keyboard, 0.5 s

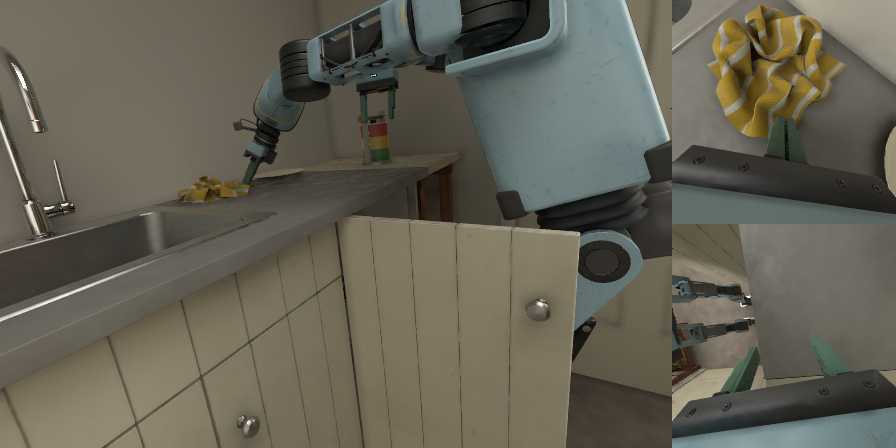R 122 -16 1047, -9 98 -19, -88 1 47, 70. L -279 118 1039, -57 82 8, 13 0 99, 2. Base. Camera 1064, -3 26 96, 99 12 0

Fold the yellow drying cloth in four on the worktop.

L> d34 f2 s6 e6 l1 x1
